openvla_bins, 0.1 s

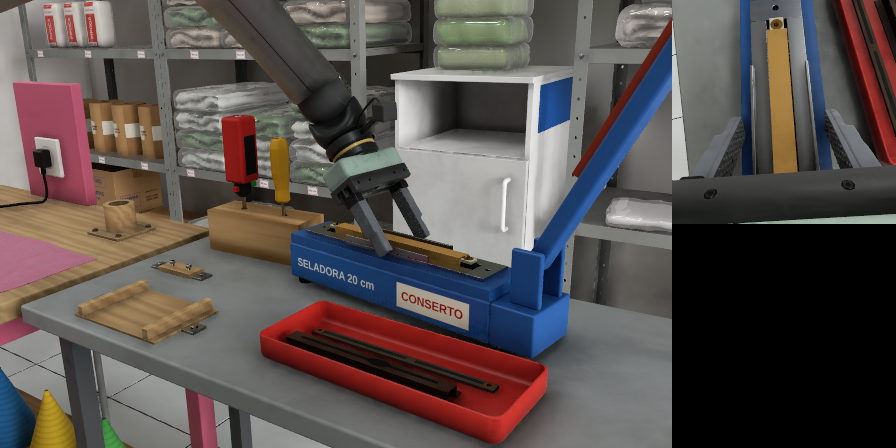R 86 19 880, 46 87 -19, -70 22 -68, 70. Base. Camera 1169, -3 -96 -29

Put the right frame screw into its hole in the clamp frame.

127 123 127 128 128 128 161 128 128 128
